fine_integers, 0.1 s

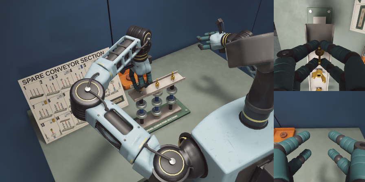R 584 -278 292, 90 7 -44, 8 -100 -1, 30, tips 19 -23 131, 19 23 131, -19 24 131, -19 -23 131. L 487 96 253, 0 0 -100, 100 8 0, 0, tips 19 7 130, 19 -8 131, -19 -7 131, -19 8 131. Base. Camera -211 439 941, 67 -31 -68, -45 -89 -4
58412,-27760,29160,-26253,-957,-16395,2959,1858,-2302,13115,1857,2277,13120,-1857,2355,13129,-1857,-2306,13097,48667,9643,25318,21299,23084,-42,0,1856,725,13028,1857,-754,13068,-1857,-682,13119,-1857,792,13060,0,0,0

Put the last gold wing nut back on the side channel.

58422,-27751,29158,-26249,-950,-16391,2934,1858,-2258,13099,1857,2236,13106,-1857,2338,13120,-1857,-2285,13091,48613,9663,25067,21300,23088,-39,0,1856,-140,12634,1857,663,12330,-1857,854,12312,-1857,-670,12326,6,13,-5
